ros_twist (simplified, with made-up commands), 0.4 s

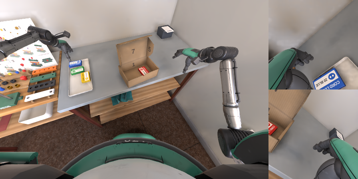R 546 -279 923, 21 7 -97, 90 37 22, 96, tips 15 -12 123, 21 103 125, 4 106 126, -12 107 121, -28 103 103. L 675 464 890, -1 0 -100, -96 -29 1, 96, tips 15 9 124, 21 -103 125, 4 -103 126, -13 -104 121, -28 -103 103. Base. Head 0 52. Camera 117 0 1306, 53 0 -85, 0 -100 0

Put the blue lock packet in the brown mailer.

right_twist: {linear: {x: 0.000, y: 0.000, z: 0.000}, angular: {x: 0.00, y: 0.00, z: 0.00}}
right_gripper: {position: 0.096}
right_thumb: {thumb_x: 0.000, thumb_y: 0.000, thumb_z: 0.000}
right_index: {index_x: 0.000, index_y: 0.000, index_z: 0.000}
right_middle: {middle_x: 0.000, middle_y: 0.000, middle_z: 0.000}
right_ring: {ring_x: 0.000, ring_y: 0.000, ring_z: 0.000}
right_little: {little_x: 0.000, little_y: 0.000, little_z: 0.000}
left_twist: {linear: {x: 0.000, y: -0.003, z: -0.030}, angular: {x: 0.00, y: 0.00, z: 0.01}}
left_gripper: {position: 0.090}
left_thumb: {thumb_x: 0.000, thumb_y: -0.017, thumb_z: 0.003}
left_index: {index_x: 0.000, index_y: 0.010, index_z: 0.002}
left_middle: {middle_x: 0.000, middle_y: 0.012, middle_z: 0.000}
left_ring: {ring_x: 0.000, ring_y: 0.015, ring_z: 0.000}
left_little: {little_x: 0.000, little_y: 0.008, little_z: 0.004}
cmd_vel: {linear: {x: 0.000, y: 0.000}, angular: {z: 0.000}}
head: {pan: 0.00, tilt: 0.00}
